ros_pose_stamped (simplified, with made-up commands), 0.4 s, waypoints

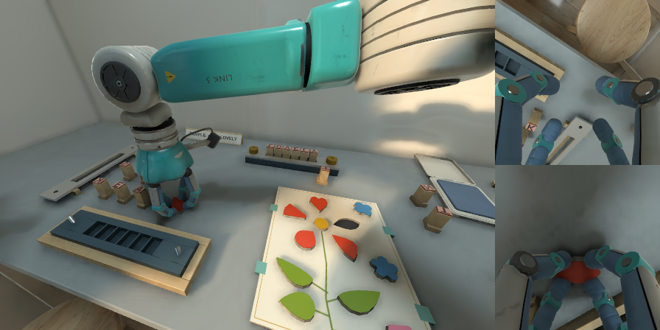R 430 71 15, 1 0 -100, -93 37 -1, 22, tips 0 -17 123, 18 0 123, 0 18 124, -18 0 123. L 368 291 135, 0 -1 -100, -80 60 -1, 47, tips 0 30 123, 30 0 123, 0 -30 123, -30 0 123. Base. Head -10 33. Camera 164 -16 260, 82 -15 -55, -18 -98 0
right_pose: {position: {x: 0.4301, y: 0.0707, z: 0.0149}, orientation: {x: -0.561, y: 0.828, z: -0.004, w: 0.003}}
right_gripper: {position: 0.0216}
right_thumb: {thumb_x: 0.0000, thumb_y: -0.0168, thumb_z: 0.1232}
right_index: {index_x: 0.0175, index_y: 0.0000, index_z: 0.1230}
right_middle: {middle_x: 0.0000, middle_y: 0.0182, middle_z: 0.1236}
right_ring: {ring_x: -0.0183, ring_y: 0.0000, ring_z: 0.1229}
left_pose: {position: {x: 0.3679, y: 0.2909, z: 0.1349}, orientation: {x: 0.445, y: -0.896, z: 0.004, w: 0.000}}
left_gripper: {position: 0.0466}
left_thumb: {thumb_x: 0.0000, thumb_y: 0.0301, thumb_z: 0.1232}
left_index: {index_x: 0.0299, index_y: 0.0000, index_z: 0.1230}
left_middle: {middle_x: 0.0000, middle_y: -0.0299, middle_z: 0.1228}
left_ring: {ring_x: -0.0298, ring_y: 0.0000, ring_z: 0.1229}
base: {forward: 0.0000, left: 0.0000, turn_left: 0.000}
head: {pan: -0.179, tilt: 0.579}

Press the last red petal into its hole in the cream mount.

right_pose: {position: {x: 0.4215, y: 0.0455, z: 0.0419}, orientation: {x: -0.563, y: 0.827, z: 0.000, w: 0.002}}
right_gripper: {position: 0.0000}
right_thumb: {thumb_x: 0.0000, thumb_y: -0.0056, thumb_z: 0.1179}
right_index: {index_x: 0.0023, index_y: 0.0000, index_z: 0.1156}
right_middle: {middle_x: 0.0000, middle_y: 0.0007, middle_z: 0.1152}
right_ring: {ring_x: -0.0030, ring_y: 0.0000, ring_z: 0.1155}
left_pose: {position: {x: 0.3681, y: 0.2910, z: 0.1348}, orientation: {x: 0.445, y: -0.896, z: 0.004, w: 0.001}}
left_gripper: {position: 0.0464}
left_thumb: {thumb_x: 0.0000, thumb_y: 0.0300, thumb_z: 0.1232}
left_index: {index_x: 0.0302, index_y: 0.0000, index_z: 0.1229}
left_middle: {middle_x: 0.0000, middle_y: -0.0301, middle_z: 0.1228}
left_ring: {ring_x: -0.0302, ring_y: 0.0000, ring_z: 0.1228}
base: {forward: -0.0007, left: 0.0000, turn_left: -0.001}
